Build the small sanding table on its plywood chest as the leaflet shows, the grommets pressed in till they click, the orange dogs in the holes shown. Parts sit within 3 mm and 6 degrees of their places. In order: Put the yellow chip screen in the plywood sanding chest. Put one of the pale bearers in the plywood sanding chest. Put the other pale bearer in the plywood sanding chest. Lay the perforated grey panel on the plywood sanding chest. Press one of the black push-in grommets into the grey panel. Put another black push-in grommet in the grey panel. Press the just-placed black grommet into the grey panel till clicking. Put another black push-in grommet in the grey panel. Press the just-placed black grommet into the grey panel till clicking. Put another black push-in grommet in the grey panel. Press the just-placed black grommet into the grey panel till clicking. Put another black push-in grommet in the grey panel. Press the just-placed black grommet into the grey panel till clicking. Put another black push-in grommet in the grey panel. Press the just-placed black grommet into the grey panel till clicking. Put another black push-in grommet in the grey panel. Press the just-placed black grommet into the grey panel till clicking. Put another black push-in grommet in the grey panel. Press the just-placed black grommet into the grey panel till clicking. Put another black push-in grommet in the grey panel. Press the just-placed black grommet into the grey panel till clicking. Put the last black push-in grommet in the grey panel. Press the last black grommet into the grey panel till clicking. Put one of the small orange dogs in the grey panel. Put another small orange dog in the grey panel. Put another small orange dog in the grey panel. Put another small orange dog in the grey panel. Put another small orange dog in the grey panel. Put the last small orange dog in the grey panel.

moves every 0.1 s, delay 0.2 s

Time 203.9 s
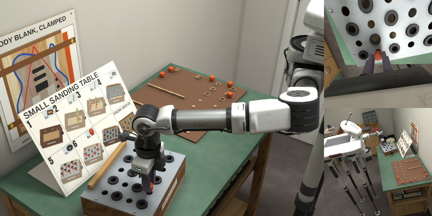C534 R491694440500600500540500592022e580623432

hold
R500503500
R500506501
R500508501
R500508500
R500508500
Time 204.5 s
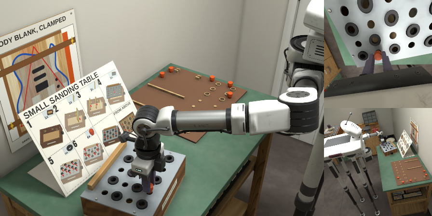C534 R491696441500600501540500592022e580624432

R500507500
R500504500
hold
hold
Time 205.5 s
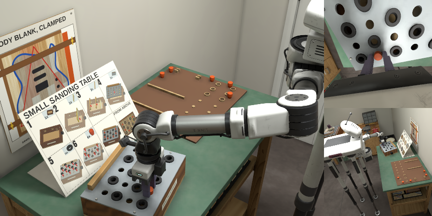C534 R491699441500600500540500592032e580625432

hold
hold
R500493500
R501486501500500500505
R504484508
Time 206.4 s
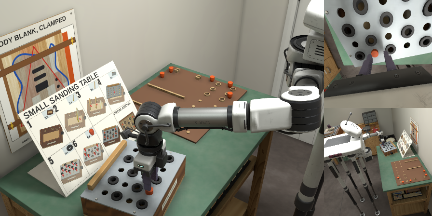C534 R493693446500600500540500592034e583620432

R526503548
R526503549
R526503549
R526503549e498502500
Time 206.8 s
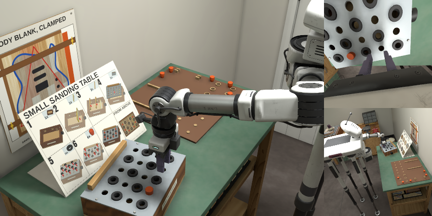C534 R504694466500600500540500592034e586615432

R527504549e495511498
R526505549e491508501
R526505549e486500506
R526505549500500500500
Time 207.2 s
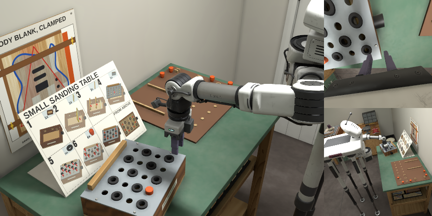C534 R516695487500600500540500592034e584617432

R526506549
R526507549
R525507549
R526507549
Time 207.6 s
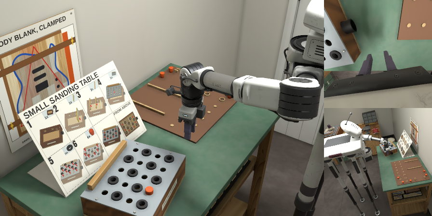C534 R527698508500600500540500592034e575615437

R526507549
R526506549501500500500
R526506549
R526506549e459505539
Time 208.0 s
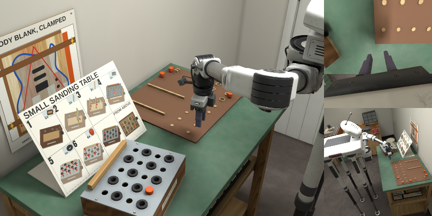C534 R538700529500600500540500592034e559614448

R526507550
R526507550
R527506549
R527506549501500500500
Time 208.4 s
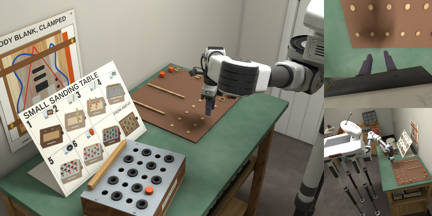C534 R550704553500600500540500592034e541615467

R526506550
R526506550
R527506549
R527506548
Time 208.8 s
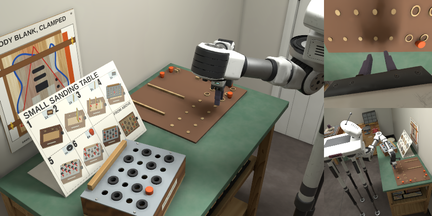C534 R562706574500600500540500592034e530618494

R525505547
R521505539501500500500e498512548
R516505528
R508505515
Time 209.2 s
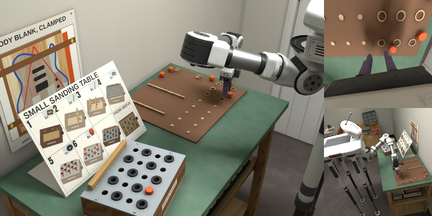C534 R571709591500600500540500592034e527622520

R503505506
R501503502
hold
hold
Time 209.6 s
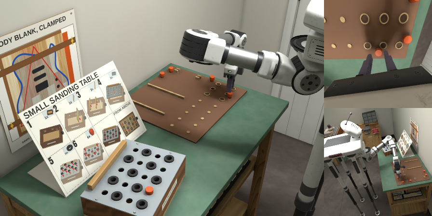C534 R574711597500600501540499592034e527624525

hold
hold
R500506499
R501512499499500500500
R501515500
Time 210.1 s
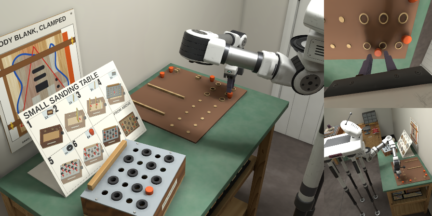C534 R575712597500600501540499592034e527624525

R500513500
R500508500
hold
hold
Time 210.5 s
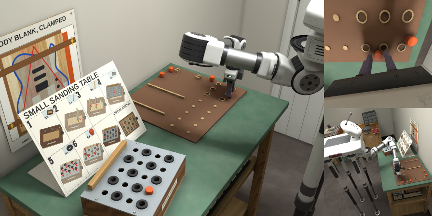C534 R575717597500600500540500592034e526627527

R501500500500500500467
hold
R500500500
hold
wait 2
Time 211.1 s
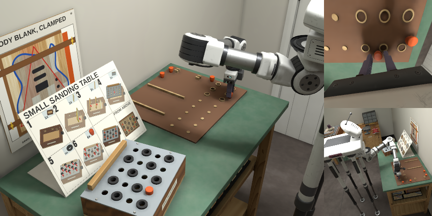C534 R575717597500600500540500592022e526627527

hold
hold
R500494499
R498488497
R493486488
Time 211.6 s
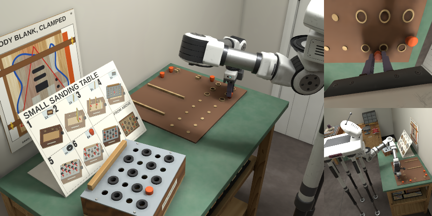C534 R575715597500600500540500592022e526627527

R487488477
R480489466
R475491457
R473491452
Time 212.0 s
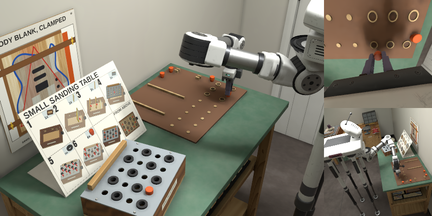C534 R568710586500600500540500592022e526622514

R473491451
R473491451
R473491452
R473491452
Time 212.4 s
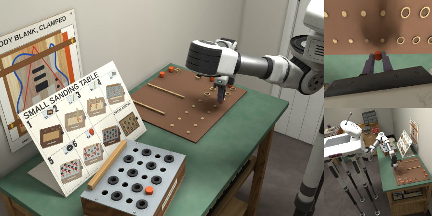C534 R558707567500600501540499592022e532617486

R473492451e531505440
R473491451e534515441
R473491452e537510448
R473491452e540500457
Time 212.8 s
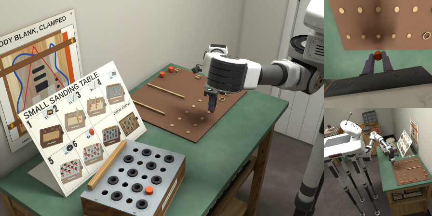C534 R545702544500600501540499592022e546618459

R474491452e541497463
R474491452e540499468
R473491452
R473491452
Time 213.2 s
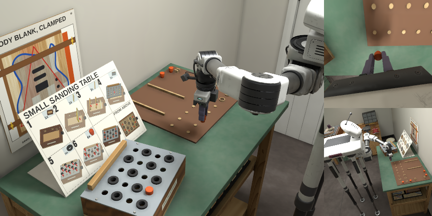C534 R535699526500600501540499592022e564618442

R473491452
R474491452
R474491452
R473491452
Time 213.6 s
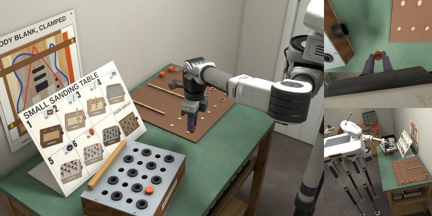C534 R524695505500600501540499592022e578619434

R473491453
R473494452
R473497452
R474499453
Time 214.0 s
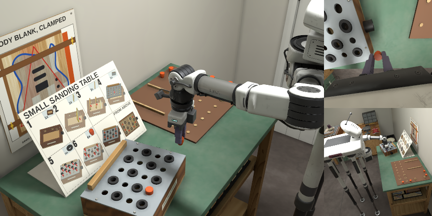C534 R511691482500600501540499592022e584620431

R476500456
R481503466
R487506478
R494507490
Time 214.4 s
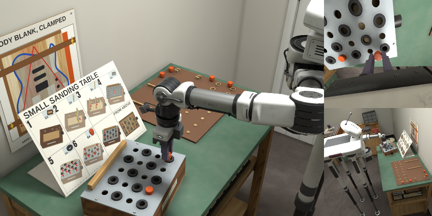C534 R502692465500600501540499592022e585623430

R498506497
R500504500
hold
hold
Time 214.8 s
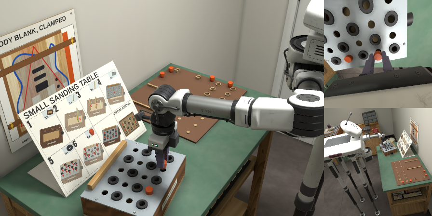C534 R501694464499600501540500592022e584624430

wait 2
R500503501
R500506501
R500508501
R500508500
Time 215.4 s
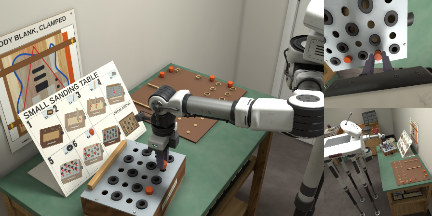C534 R501696464499600501540500592022e584625430

R500508500
R500507500
R500504500
hold
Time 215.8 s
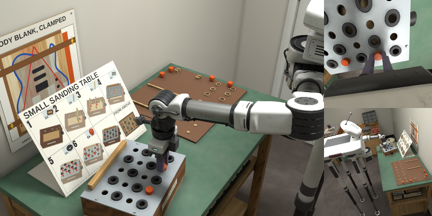C534 R501699464499600501540500592022e584626430

R500501500
hold
R500501500500500500510
R500501500500500500506
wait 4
